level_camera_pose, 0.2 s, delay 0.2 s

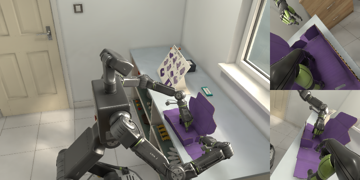R 398 1058 942, -20 95 23, -6 -25 97, 40, tips 16 9 116, 15 84 118, 6 44 74, -10 40 66, -21 39 60. L 347 1128 1205, 6 100 2, -32 0 95, 45, tips 16 -6 125, 15 -89 126, 6 -43 74, -10 -41 66, -21 -40 59. Base. Camera 1905, 1 56 83, 100 -1 0
R599765486480595523494475597040t500500500i500500500m500500500r500500500l500500500 L587782551506600502468500595045t500500500i500500500m500500500r500500500l500500500 B500500500

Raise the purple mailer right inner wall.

R605781485494599514470485594028t500507491i500494489m499500500r500500499l501500500 L586784551506600502468500595031t503496501i501501500
